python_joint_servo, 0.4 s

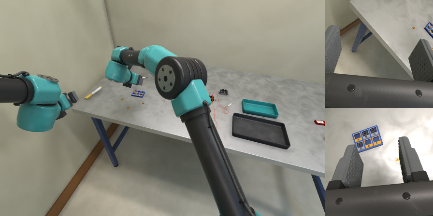R joints -24 58 59 110 -60 88, 799 -1 162, 61 -43 -67, -57 -82 0, 50. L joints -6 11 122 51 -27 132, 579 293 247, 88 10 -47, 21 -96 18, 94. Camera 51 -14 655, 71 -13 -69, -17 -98 0
right.servo_j([-0.411, 1.010, 1.036, 1.911, -1.055, 1.531])
right.gripper.move(0.050)
left.servo_j([-0.113, 0.195, 2.130, 0.891, -0.470, 2.298])
left.gripper.move(0.094)

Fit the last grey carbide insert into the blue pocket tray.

finish()
